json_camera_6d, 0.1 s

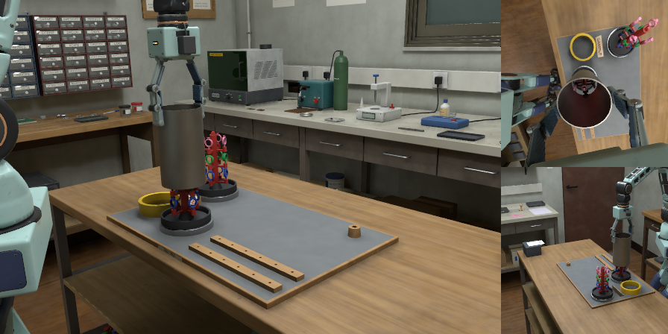R -154 -112 1061, 3 97 26, 68 -21 70, 99. Base. Camera 429, -3 -97 -26
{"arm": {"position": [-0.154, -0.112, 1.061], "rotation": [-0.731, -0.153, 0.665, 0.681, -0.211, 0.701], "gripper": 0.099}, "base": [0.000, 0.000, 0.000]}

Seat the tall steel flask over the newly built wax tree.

{"arm": {"position": [-0.154, -0.086, 1.068], "rotation": [-0.732, -0.153, 0.664, 0.681, -0.209, 0.702], "gripper": 0.090}, "base": [0.000, 0.000, 0.000]}
